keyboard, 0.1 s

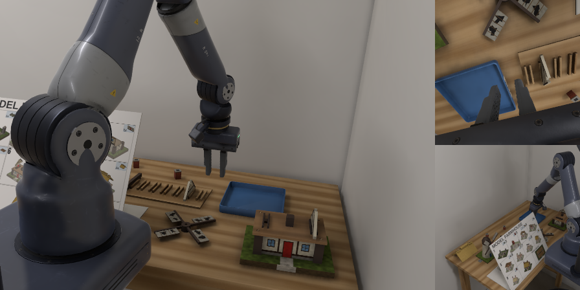R 17 374 913, 5 98 17, -97 1 24, 26. Base. Camera 1305, 2 32 95, 100 -6 0

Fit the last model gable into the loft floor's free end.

> a14 f4 w14
